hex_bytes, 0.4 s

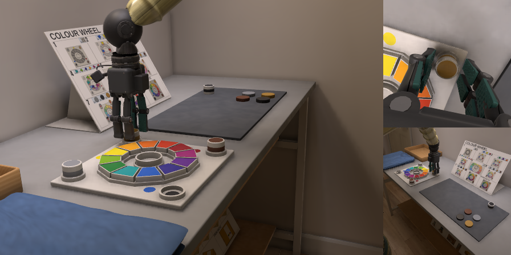R -154 295 955, 0 100 0, 40 0 91, 50. Camera 343, -1 30 95, 100 3 0

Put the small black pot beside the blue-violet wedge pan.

8018CF6B47E77F78008CC
